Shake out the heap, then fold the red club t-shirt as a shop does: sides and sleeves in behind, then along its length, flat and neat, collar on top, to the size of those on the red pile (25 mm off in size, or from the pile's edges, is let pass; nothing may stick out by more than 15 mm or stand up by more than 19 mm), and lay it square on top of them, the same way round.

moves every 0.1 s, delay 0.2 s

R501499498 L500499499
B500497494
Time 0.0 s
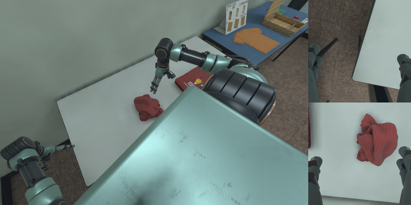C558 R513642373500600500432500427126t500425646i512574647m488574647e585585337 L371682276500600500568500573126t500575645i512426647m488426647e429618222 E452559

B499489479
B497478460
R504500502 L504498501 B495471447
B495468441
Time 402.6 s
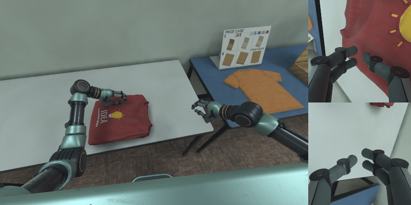C553 R557633339454570555454428553008t500487645i512512646m488512647e632584244 L456646362569569522434572479008t500513645i512488646m488488646e426618272 E494554

L479500529500493501500
L486499518
L495499505
L499499499
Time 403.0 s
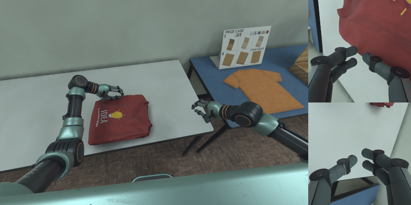C553 R557633339454570555454428553008t500487645i512512646m488512647e632584244 L449646374566570527436572473008t500513645i512488646m488488646e423612280 E494554

hold
hold
L500502499
L500504499
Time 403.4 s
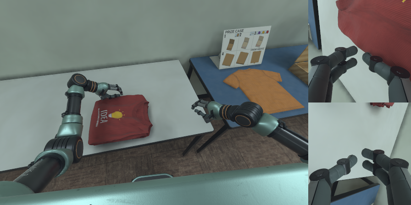C553 R557633339454570555454428553008t500487645i512512646m488512647e632584244 L447646376566570528436572473008t500513645i512488646m488488646e423611281 E494554

L500505499
L500505499
L500505499
L500505499
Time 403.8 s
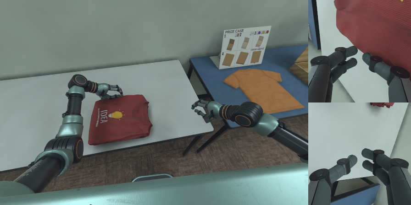C553 R557633338454570555454428553008t500487645i512512646m488512647e632584244 L447647376566570528436571473008t500513645i512488646m488488646e423611281 E494554

L499505499
L499505499
L499505499
L500505499
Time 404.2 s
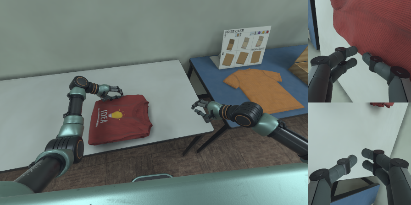C553 R557633339454570555454428553008t500487645i512512646m488512647e632584244 L447650376566570528436572472008t500513645i512488646m488488646e423612281 E494554

L500505499
L500505499
L500505499
L500505499
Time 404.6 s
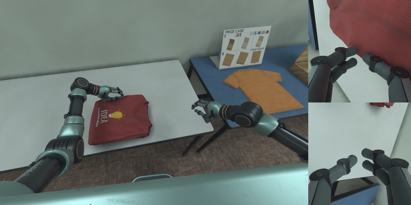C553 R557633339454570555454428553008t500487645i512512646m488512647e632584244 L447653376566570528436572473008t500513645i512488646m488488646e423612281 E494554

L499505499
L499504499
L499500499
L500496499
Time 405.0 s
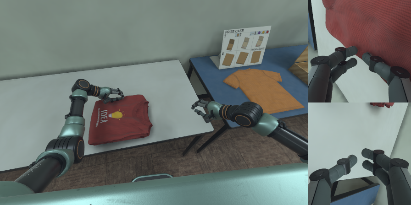C553 R557633339454570555454428553008t500487645i512512646m488512647e632584244 L447655376566570528436571473008t500513645i512488646m488488646e424612281 E494554

L500493499
L500493499
L499493499
L499493499
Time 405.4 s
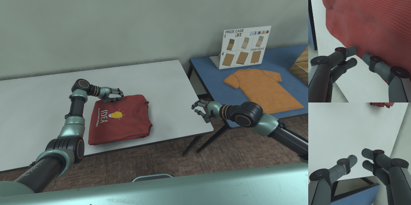C553 R557633339454570555454428553008t500487645i512512646m488512647e632584244 L447654376566570528436571473008t500513645i512488646m488488646e424612281 E494554

L500493499
L500493499
L500493499
L499492499
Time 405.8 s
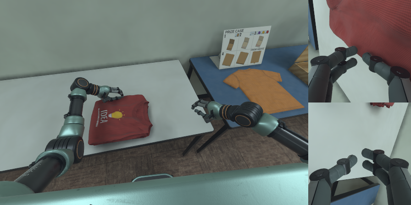C553 R557633339454570555454428553008t500487645i512512646m488512647e632584244 L447652376566570528436571472008t500513645i512488646m488488646e423612281 E494554

L499493499
L500493499
L500493499
L500493499
